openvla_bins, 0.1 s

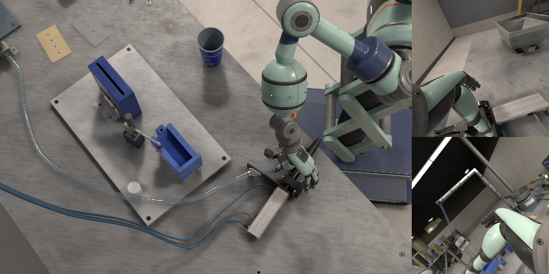R 139 -534 1541, -8 97 -21, -100 -9 -1, 96, tips 15 -12 123, 21 106 124, 4 106 125, -13 107 122. L 258 126 1734, -20 49 85, -87 -49 8, 96, tips 14 7 124, 22 -104 125, 4 -106 126, -13 -105 122. Camera 1829, -5 -34 -94

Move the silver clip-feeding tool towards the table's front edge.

128 128 128 128 128 128 255 128 128 128 128 128 128 128 128 128 128 128 128 125 128 121 128 128 128 255 128 128 128 128 128 128 128 128 128 128 128 128
